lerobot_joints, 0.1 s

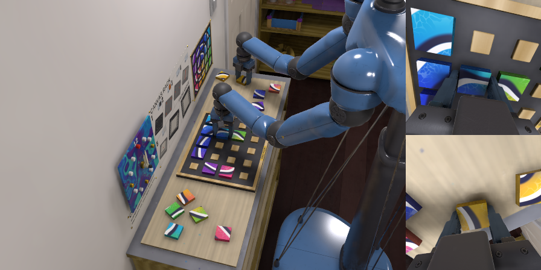R joints 31 30 65 0 -95 -100, 536 -493 22, 0 0 -100, 93 -37 0, 51. L joints -35 33 61 0 -95 -54, 529 -101 33, 0 0 -100, -100 -1 0, 56. Torso joints 737. Base. Camera 162 1114 1299, 25 -66 -71, -95 -30 -6
{"right_j1.pos": 31.4, "right_j2.pos": 30.0, "right_j3.pos": 65.1, "right_j4.pos": 0.2, "right_j5.pos": -94.9, "right_j6.pos": -99.7, "right_grip.pos": 54, "left_j1.pos": -35.3, "left_j2.pos": 33.3, "left_j3.pos": 61.5, "left_j4.pos": -0.3, "left_j5.pos": -94.8, "left_j6.pos": -54.3, "left_grip.pos": 60, "t1.pos": 736.6, "forward.pos": 0.0, "left.pos": 0.0, "turn_left.pos": 0.0}

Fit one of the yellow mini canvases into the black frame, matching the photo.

{"right_j1.pos": 31.3, "right_j2.pos": 29.8, "right_j3.pos": 65.9, "right_j4.pos": 0.2, "right_j5.pos": -95.5, "right_j6.pos": -99.6, "right_grip.pos": 47, "left_j1.pos": -35.3, "left_j2.pos": 33.0, "left_j3.pos": 62.4, "left_j4.pos": -0.2, "left_j5.pos": -95.5, "left_j6.pos": -54.3, "left_grip.pos": 60, "t1.pos": 736.6, "forward.pos": 0.0, "left.pos": 0.1, "turn_left.pos": 0.0}
